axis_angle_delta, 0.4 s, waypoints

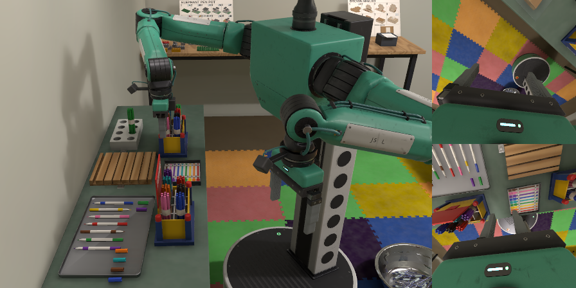R 493 -112 230, 0 1 -100, -40 -92 -1, 38. L 436 516 321, 0 0 -100, 0 -100 0, 110. Base. Camera 880 1067 850, -39 -79 -48, -90 44 0

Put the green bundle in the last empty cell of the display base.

right position: 0.5 -15.1 -1.9; rotation: -0.81 0.59 0.06 0.3
left position: 0.0 0.0 0.0
base: 0.0 0.0 0.0
